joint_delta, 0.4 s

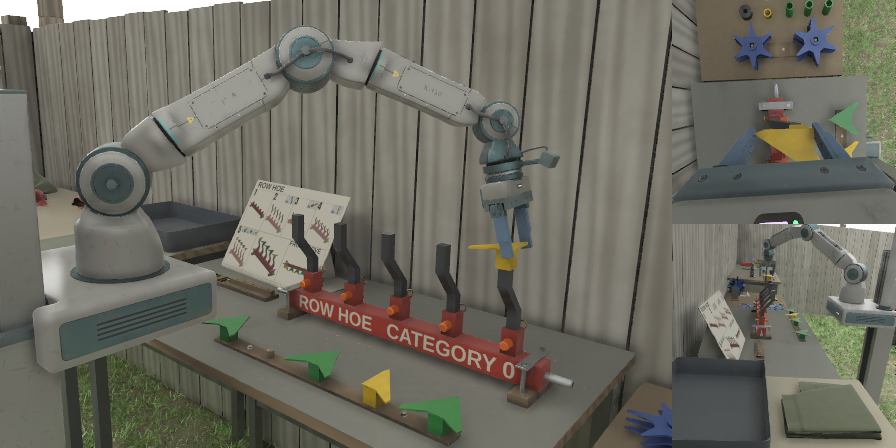R joints 35 52 -17 62 5 55 41, 536 -514 287, 2 -26 -97, -100 -4 -1, 79. Torso joints 610. Base. Camera -464 -930 552, 75 63 -22, 65 -76 2

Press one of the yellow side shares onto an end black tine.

R500506501506501489500490 B500500500
